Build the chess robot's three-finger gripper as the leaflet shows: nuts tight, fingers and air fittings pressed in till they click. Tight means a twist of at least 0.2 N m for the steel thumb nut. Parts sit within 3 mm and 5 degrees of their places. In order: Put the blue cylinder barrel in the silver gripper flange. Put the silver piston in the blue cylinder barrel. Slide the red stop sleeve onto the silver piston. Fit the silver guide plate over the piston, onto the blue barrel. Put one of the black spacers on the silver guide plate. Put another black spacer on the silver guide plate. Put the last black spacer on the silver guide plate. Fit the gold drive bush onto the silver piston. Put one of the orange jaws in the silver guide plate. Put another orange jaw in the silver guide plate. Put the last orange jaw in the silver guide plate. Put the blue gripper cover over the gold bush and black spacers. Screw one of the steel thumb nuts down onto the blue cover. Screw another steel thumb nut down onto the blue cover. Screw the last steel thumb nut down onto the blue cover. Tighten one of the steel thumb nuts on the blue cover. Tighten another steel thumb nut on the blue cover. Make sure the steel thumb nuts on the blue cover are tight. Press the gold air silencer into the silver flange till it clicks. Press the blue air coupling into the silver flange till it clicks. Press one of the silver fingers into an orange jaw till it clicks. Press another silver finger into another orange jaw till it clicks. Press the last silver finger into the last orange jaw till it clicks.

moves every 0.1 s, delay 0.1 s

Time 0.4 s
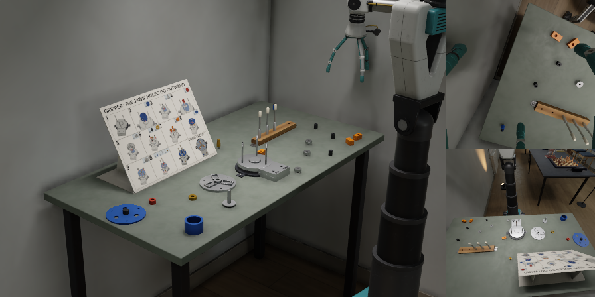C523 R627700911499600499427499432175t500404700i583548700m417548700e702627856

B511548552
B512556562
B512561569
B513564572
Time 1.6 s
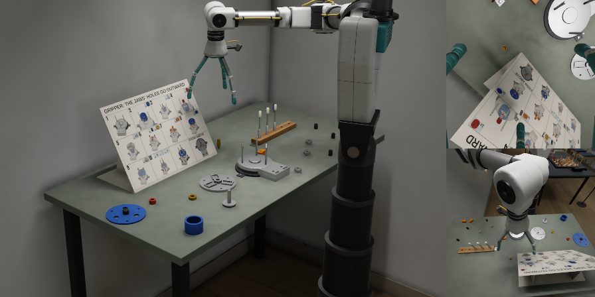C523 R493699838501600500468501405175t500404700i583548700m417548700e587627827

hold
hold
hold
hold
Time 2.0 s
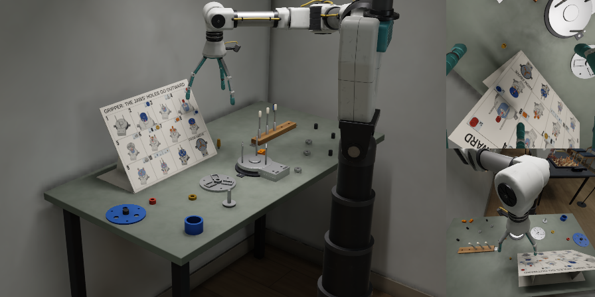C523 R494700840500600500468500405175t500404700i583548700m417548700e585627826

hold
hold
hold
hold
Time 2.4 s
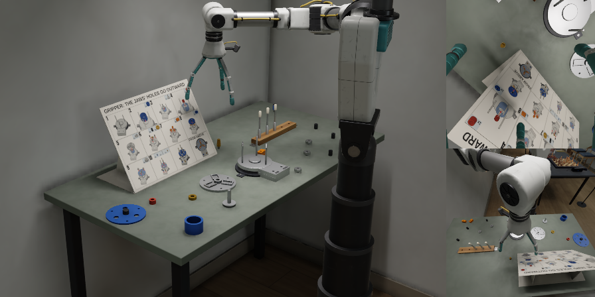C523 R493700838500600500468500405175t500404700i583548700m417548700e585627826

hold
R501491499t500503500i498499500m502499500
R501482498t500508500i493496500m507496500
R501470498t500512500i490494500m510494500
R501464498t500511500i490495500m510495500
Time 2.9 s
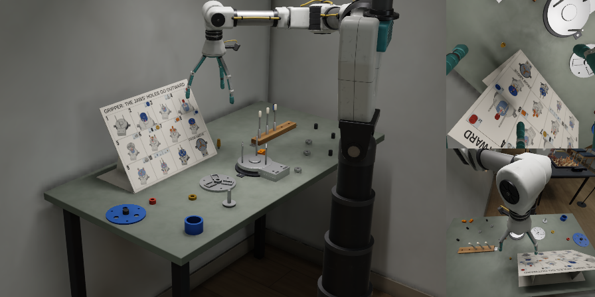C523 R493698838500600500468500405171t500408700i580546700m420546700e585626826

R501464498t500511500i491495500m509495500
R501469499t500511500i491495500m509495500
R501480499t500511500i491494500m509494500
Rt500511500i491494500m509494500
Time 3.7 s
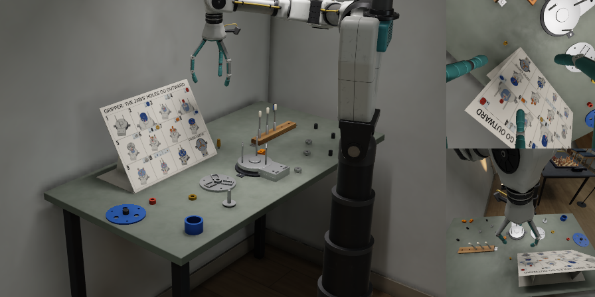C523 R493684838500600500468500405112t500439700i555531700m445531700e584622827

Rt500512500i490494500m510494500
R501498498t500512500i490494500m510494500
R501497496t500510500i490494500m510494500
Rt500505500i496497500m504497500
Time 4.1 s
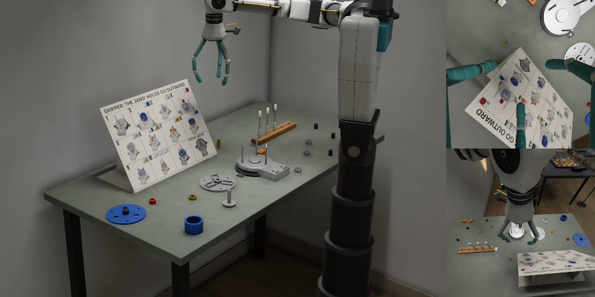C523 R493684838500600500468500405082t500454700i542524700m458524700e584622827

Rt500503500i496497500m504497500
Rt500506499i494496499m506496499
Rt500501500i499500500m501500500
Rt500499500i499500500m501500500
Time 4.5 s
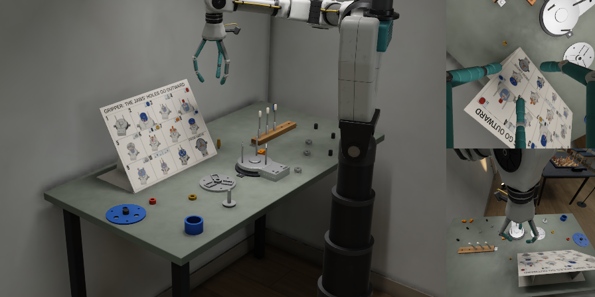C523 R493684838500600500468500405065t500462700i534519700m466519700e584622827

Ri501501500m499501500
hold
R499499496
R494501492500499502500
R488505486500499504500
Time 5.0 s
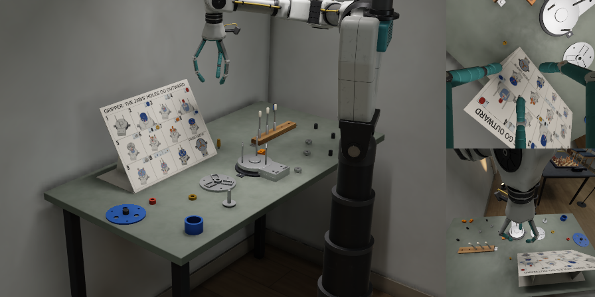C523 R493684838500600500468500405066t500461700i534520699m466520699e584622827

R481508479500498506500
R473511471499498509500
R467513462498497511500
R461514453497496513500
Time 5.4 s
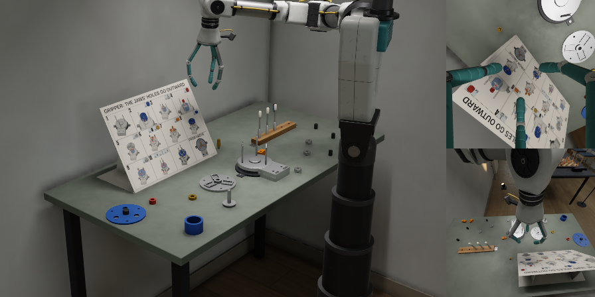C523 R485687831492600499470497405066t500461700i534520699m466520699e582625826

R457515442495495515500
R453514431493495518500
R451512419490495520500
R452508407488494522500
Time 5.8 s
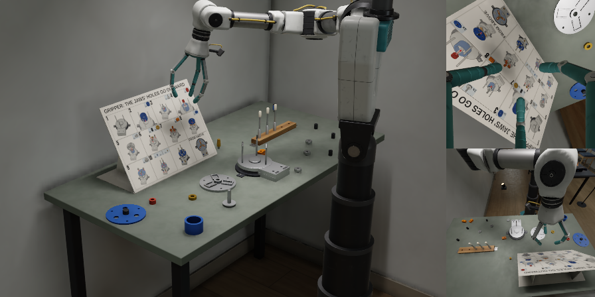C523 R468693811475597493477487404066t500461700i534520699m466520699e578631823

R454502396484494523500
R459494387481494525500
R465484386477495525500e496534483
R472474396475498525500e500530485
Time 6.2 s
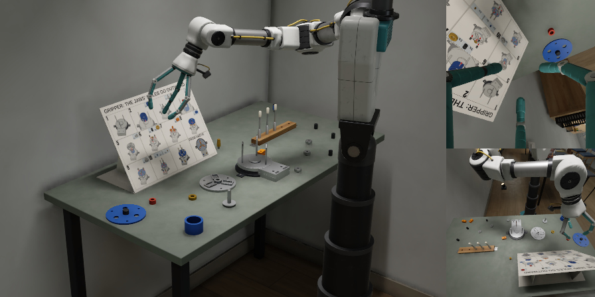C523 R450693774452583474490465407066t500461700i534520699m466520699e573642818

R477466418474503524500e506521491
R482462447474508521500e512510500
R486462478475511518500e518496509
R490463505476513516500e523484517
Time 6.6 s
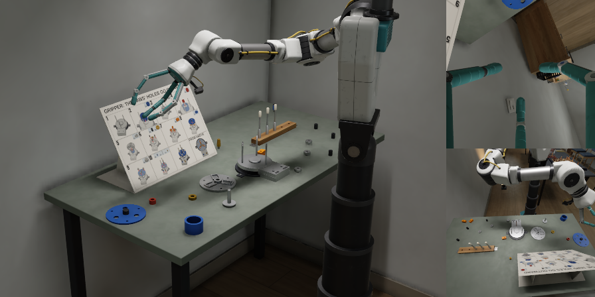C523 R440680747431557456499438421066t500461700i534520699m466520699e573650814

R496464522476512514500e528475522
R506464526476508512500e531471523
R517465524475503510500e533468522
R528467517475498508500e535467521
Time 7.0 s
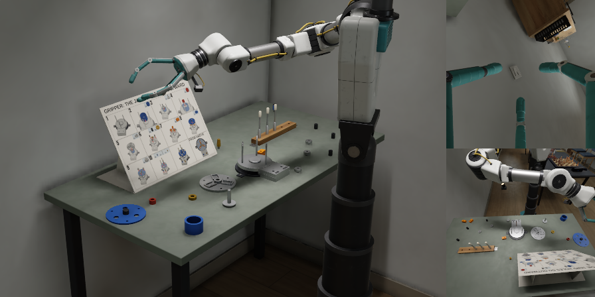C523 R438666754417532454501419441066t500461700i534520699m466520699e582644820

R539471510474493505500e534468518
R549474499475487502500e533468516
R555474479477479499500e522473511
R553471448482470499500e500481505
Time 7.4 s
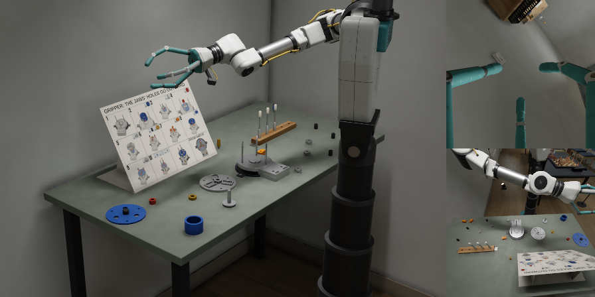C523 R451655756420512441510406468066t500461700i534520699m466520699e593633826

R545471415490462500500e471491498
R537474391499458502500e444497490
R535482383507457502500e428498483
R538493387514457502500e423492478
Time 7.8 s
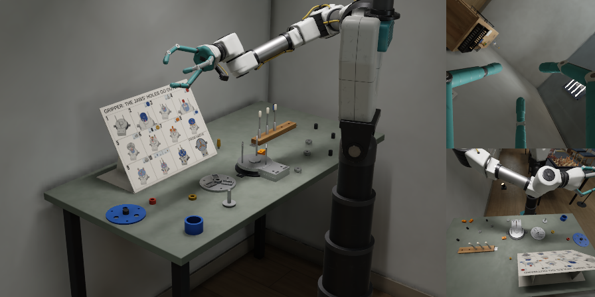C523 R468645727452504413520403485066t500461700i534520699m466520699e588629826

R543506399520459501500e423487473
R544519414525463500500e428483470
R542529431529467500500e432476467
R537538448533472500500e437471465
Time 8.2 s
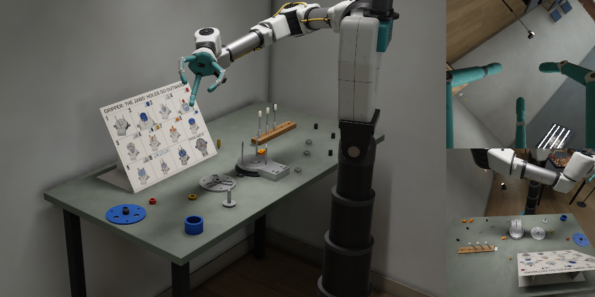C523 R485649693495525403529408475066t500461700i534520699m466520699e562626818

R529542464536476501500e443467464
R521545478538481502500e449468462
R511544491538485504500e455466462
R502541501538489505500e460466461
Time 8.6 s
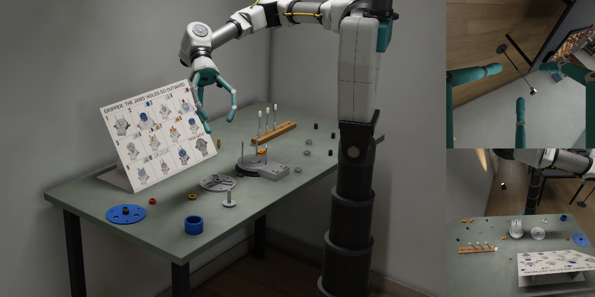C523 R496667682520561424540424449066t500461700i534520699m466520699e541616806

R494536508537493507500e465466462
R488530513535496509500e471468465
R483524516532498510500e475470465
R480517518529499511500e480473469
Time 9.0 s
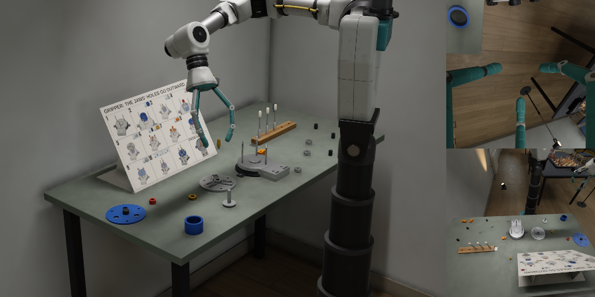C523 R494681688519588458549454426066t500461700i534520699m466520699e528605793

R478511518526500511500e484474472
R478507517523501511500e487478475
R480503514519502510500e490482479
R482500512515502508500
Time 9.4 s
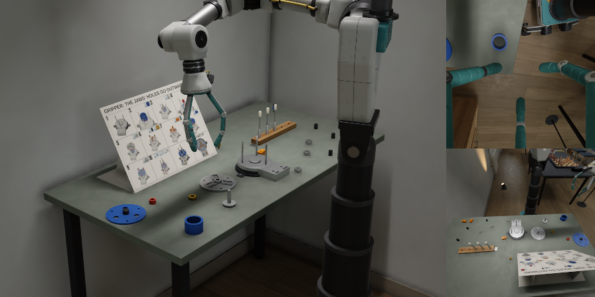C523 R485686696508599486553484417066t500461700i534520699m466520699e522596783

R487500509512502506500
R491499506508501505500
R495499503
R498499500502500502500
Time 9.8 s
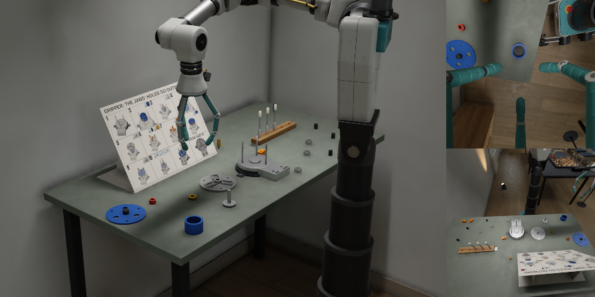C523 R480687701501600499552499414066t500461700i534520699m466520699e520592778

R500499499
hold
hold
R501505498
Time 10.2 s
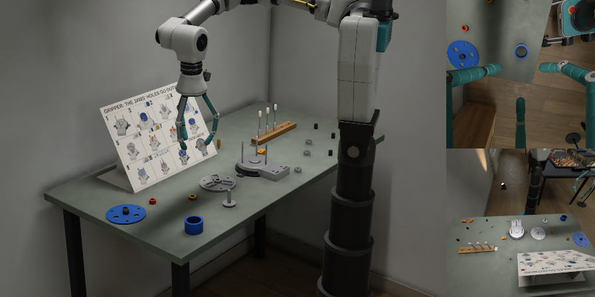C523 R480687701500600500552500414066t500461700i534520699m466520699e519591777

R501511498
R501516498
R501515498
R501511499
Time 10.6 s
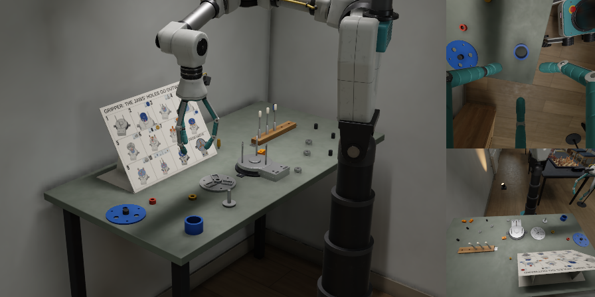C523 R480691701500600500552500414066t500461700i534520699m466520699e519593777

hold
hold
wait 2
R501500498
R501504498e500511502
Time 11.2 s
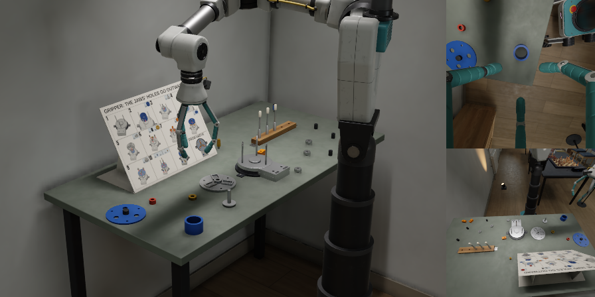C523 R480693701500600500552500414066t500461700i534520699m466520699e519594776

R501510498e500519502
R500517499e500528503
R501523499e500531503
R500527499e500534502
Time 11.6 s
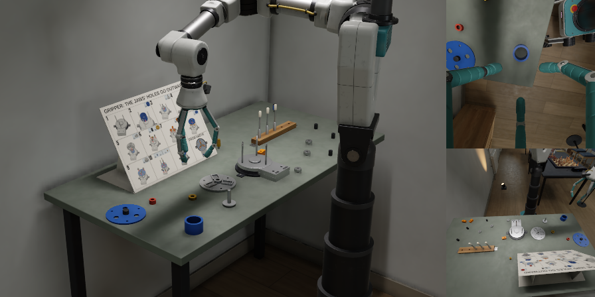C523 R480697701500600500552500414066t500461700i534520699m466520699e519599777

R501528498e500534502
R501529499e500536502
R501528499e500535502
R501528499e499536502
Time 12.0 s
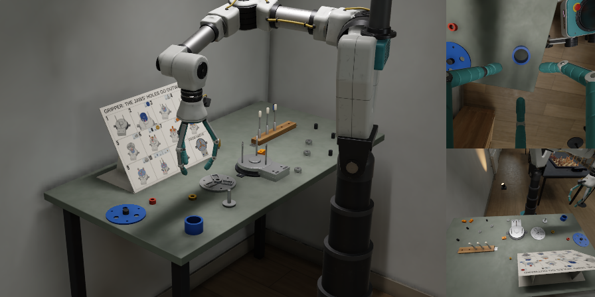C523 R480707701500600500552500414066t500461700i534520699m466520699e518611777

R501528498e498535502
R501527498e498534502
R501529499e498535502
R500529499e498536503
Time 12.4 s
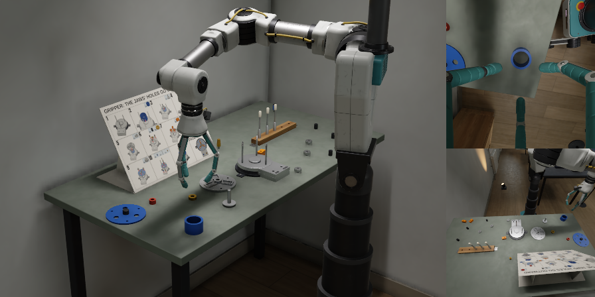C523 R480717701500600500552500414066t500461700i534520699m466520699e518622778

R501528499e498536503
R500527499e498534503
R501524499500500499500e498531503
R501522499e497528502
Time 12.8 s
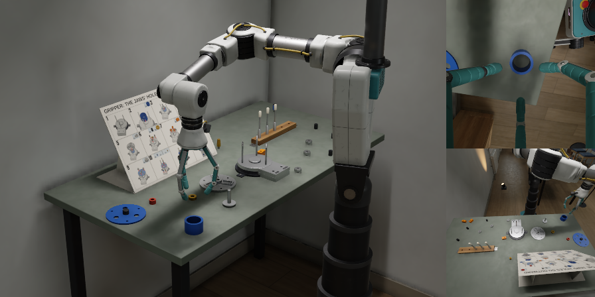C523 R480727701500600500552500414066t500461700i534520699m466520699e517634779

R501524499e497531503
R501524499e497531503
R501522499e497530503
R500520499e497527503
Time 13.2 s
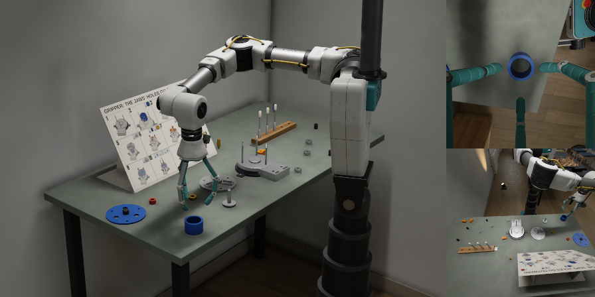C523 R480735701501600500552499414066t500461700i534520699m466520699e516644780

R501520499e496528503
R500519498e496530504
R500515499e496529505
R501509499501500501500e497522504
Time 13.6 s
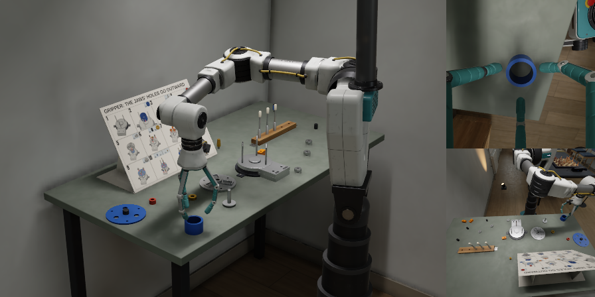C523 R480742701501600500552499414066t500461700i534520699m466520699e515654781

R501503499
hold
hold
hold
